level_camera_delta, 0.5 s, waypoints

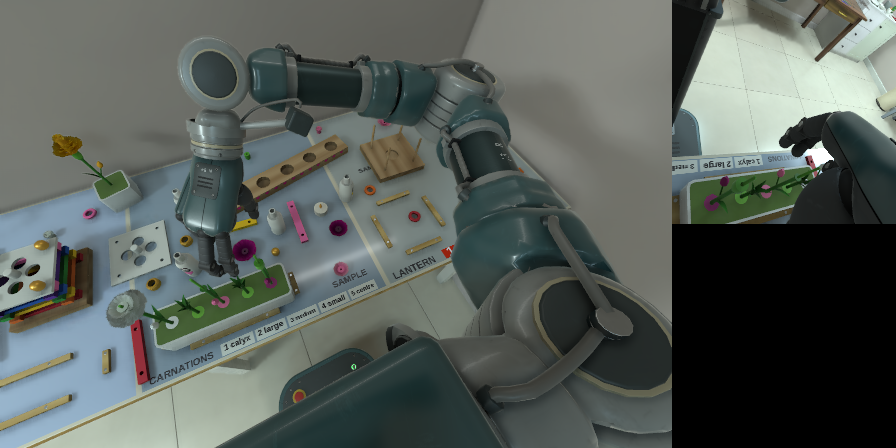R -146 381 189, -1 100 -2, -24 -2 -97, 84, tips 15 -3 124, 24 97 126, 6 97 126, -10 41 65, -21 40 59. Base. Head -26 60. Camera 618, 0 87 49, 100 0 0

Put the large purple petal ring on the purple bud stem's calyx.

R426623576502500499501t500499500i500501500m500501500r500500501l500499501 B500500500 E500500
